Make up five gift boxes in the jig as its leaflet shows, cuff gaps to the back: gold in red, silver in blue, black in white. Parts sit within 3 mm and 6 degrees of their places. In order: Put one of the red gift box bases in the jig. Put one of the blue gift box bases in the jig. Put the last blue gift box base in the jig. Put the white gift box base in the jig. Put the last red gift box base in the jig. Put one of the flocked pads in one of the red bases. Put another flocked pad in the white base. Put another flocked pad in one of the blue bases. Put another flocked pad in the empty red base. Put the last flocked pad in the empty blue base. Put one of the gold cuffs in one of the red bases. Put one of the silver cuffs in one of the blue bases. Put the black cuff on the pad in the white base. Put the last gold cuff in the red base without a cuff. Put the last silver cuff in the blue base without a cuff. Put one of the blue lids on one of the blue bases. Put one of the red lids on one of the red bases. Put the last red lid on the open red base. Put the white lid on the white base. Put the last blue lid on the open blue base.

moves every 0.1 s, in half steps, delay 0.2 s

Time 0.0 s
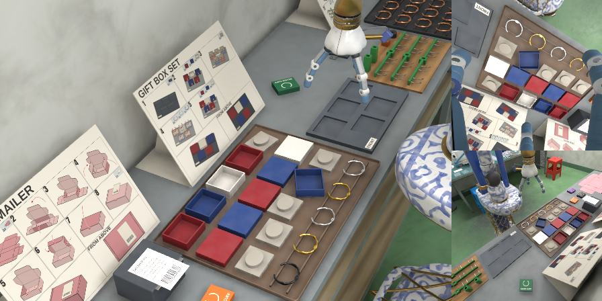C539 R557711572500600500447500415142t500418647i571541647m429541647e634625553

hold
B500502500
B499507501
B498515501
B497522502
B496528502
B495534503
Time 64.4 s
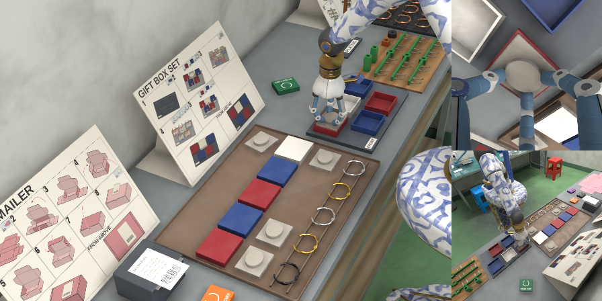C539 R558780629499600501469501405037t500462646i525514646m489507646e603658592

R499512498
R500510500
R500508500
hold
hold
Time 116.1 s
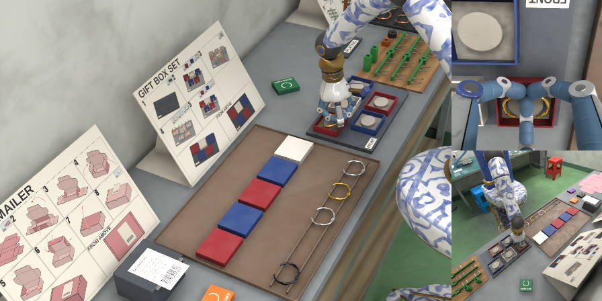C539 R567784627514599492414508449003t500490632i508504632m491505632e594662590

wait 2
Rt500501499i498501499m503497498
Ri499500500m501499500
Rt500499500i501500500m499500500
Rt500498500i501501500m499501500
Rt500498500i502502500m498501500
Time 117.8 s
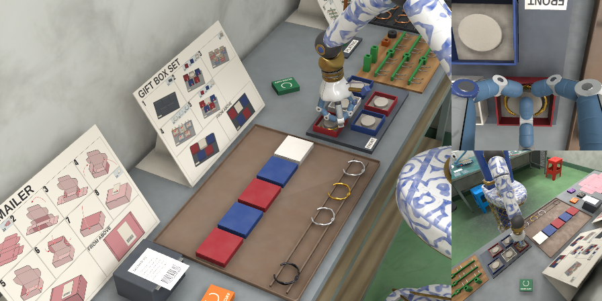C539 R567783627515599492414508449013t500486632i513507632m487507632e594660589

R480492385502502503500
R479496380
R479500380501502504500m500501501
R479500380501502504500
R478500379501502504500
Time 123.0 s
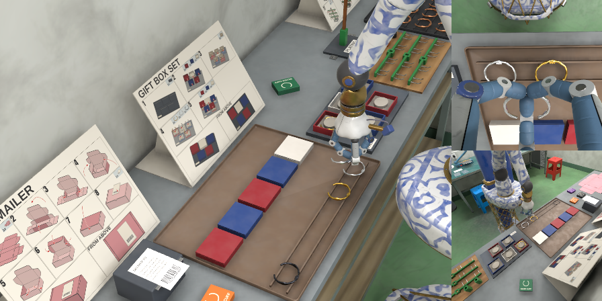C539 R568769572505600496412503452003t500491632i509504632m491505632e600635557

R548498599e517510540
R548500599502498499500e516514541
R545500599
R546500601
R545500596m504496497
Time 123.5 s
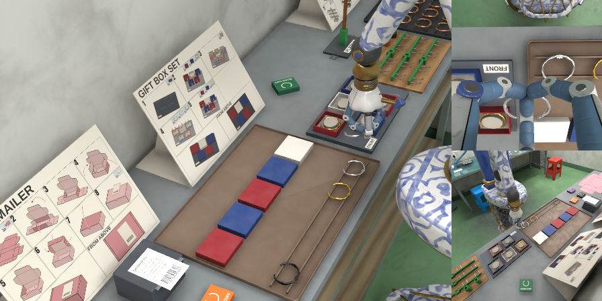C539 R579769596505600496412503452003t500491632i509504632m491505632e606638568

R543504593
R535508576
R526514553
R515512529
hold
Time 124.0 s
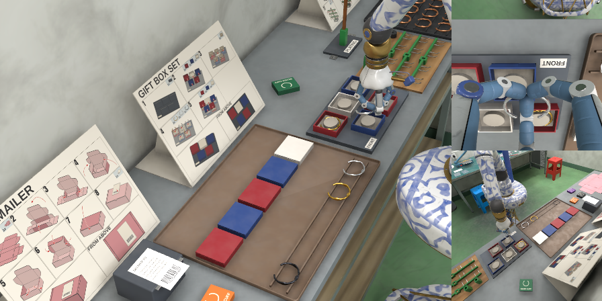C539 R590770622506600496413503451003t500490632i509504632m491505632e612644581

hold
R500500500
hold
R500504500498500497500
R502510499495500494500
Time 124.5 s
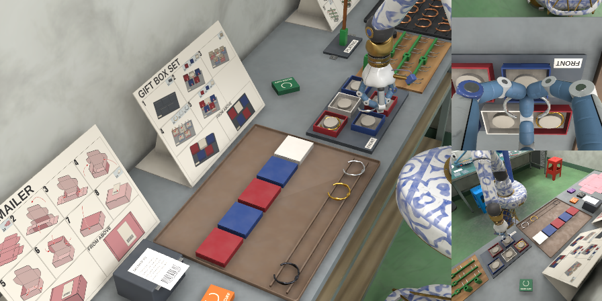C539 R593772627506600497413503451003t500490632i509504632m491505632e612645583

R502520499496500491500
R500528500494500489500
R500532500496502491500
R501532502497502492500
R500526500
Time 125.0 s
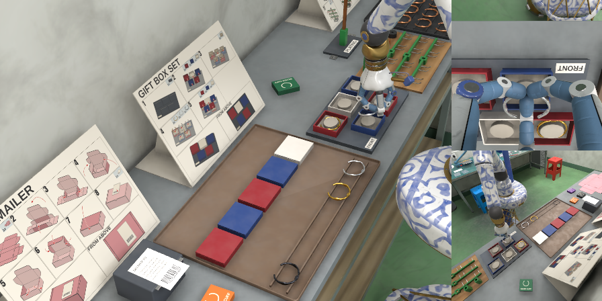C539 R593776627512599493413507451003t500490632i508504632m491505632e609649586

R500520500
R502516499
R502512499
R500508500
R500504500
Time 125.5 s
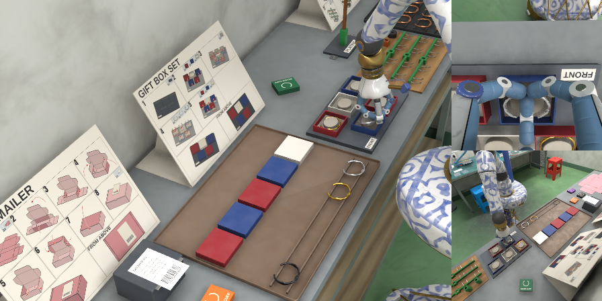C539 R594783627515599491413509452003t500490632i508504632m491505632e605654589

R500504500
hold
R500500500
hold
hold
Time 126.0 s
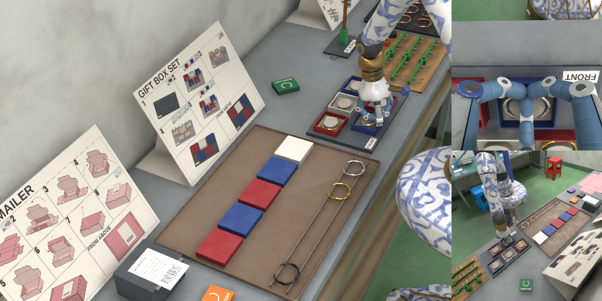C539 R594784627515599492413509452003t500490632i508504632m491505632e605655590

Rt500501499i498501499m502498499
Rt500501500i501500500m501500500
Rt500499500i501501500m499500500
Rt500498500i502501500m498501500
Rt500497500i502502500m497501500
Rt500496500i503502500m497502500
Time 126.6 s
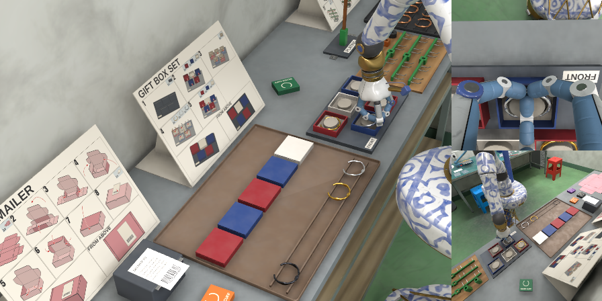C539 R594784627515599492413509452005t500490632i510504632m491505632e605655590

Rm498501500
Rm499501500
R500498500i501501500
R500494500t500499501
R496486491i500501501
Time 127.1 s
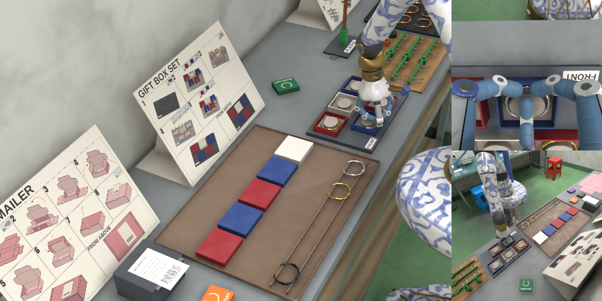C539 R594784627515599492413509452012t500486632i512506632m488507632e605655590

R489476478
R475474451m499501500
R460480420
R448490399498500501500
R444496390
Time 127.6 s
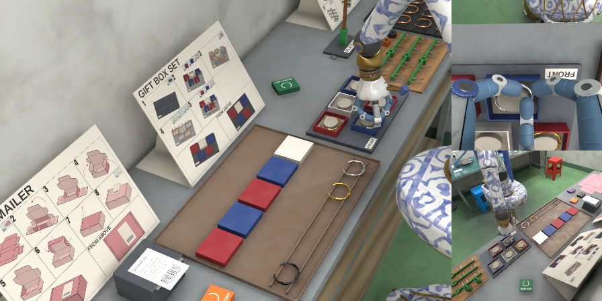C539 R591780622515599492413509452013t500485633i513507633m488507632e605651586

R443498388500500503500
R441500386
R441500386500500503500
R443500388501500504500
R443500388
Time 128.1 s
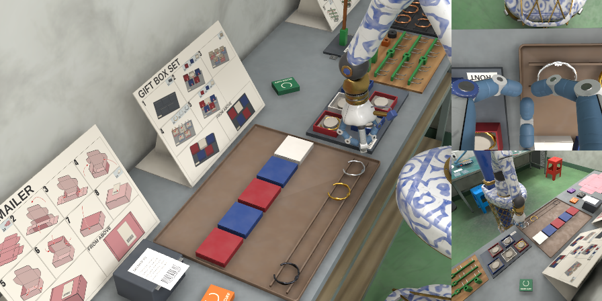C539 R575779590513599492413508452014t500485633i513507633m487508632e596644572

R441500386500500503500
R440500388500500503500
R441500389501500504500
R443500388501500504500e467502430
R443500388501500504500
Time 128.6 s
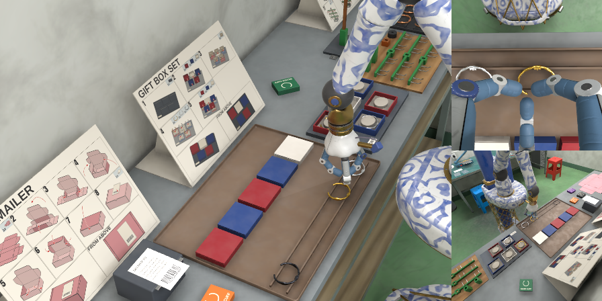C539 R560779560511599494413507452014t500485633i513507633m487508632e587642556

R443500388
R440498388501500504500
R441498386
R441500386500500503500
R443500388500500503500
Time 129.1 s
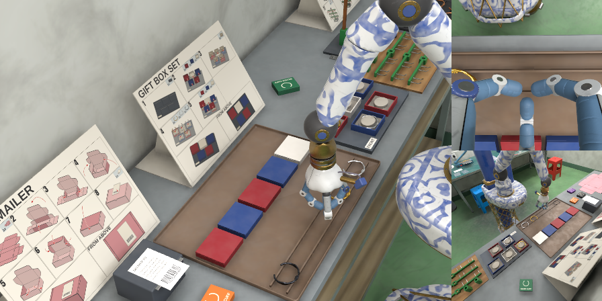C539 R544779530508600496412505452014t500485633i513507633m487508632e579644537

R441500389501500504500
R442506391
R445516394
R456528415
R474536449
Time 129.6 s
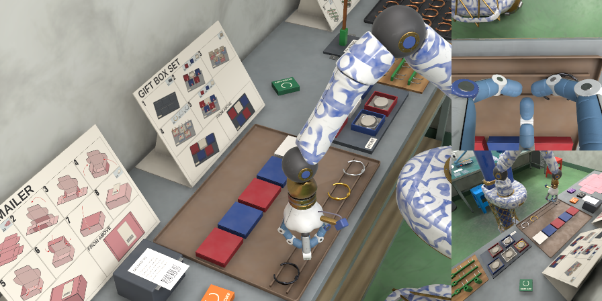C539 R529780501507600497412505452014t500485633i513507633m487508632e572650520

R489530478
R496516495
hold
hold
hold
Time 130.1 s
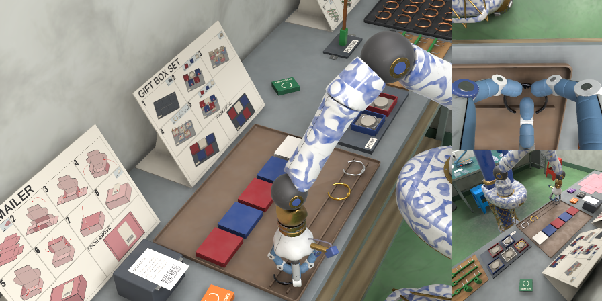C539 R524786491507600497412504452014t500485633i513507633m487508632e567659512

R501506502
R501514502
R501518502
R501518502
hold
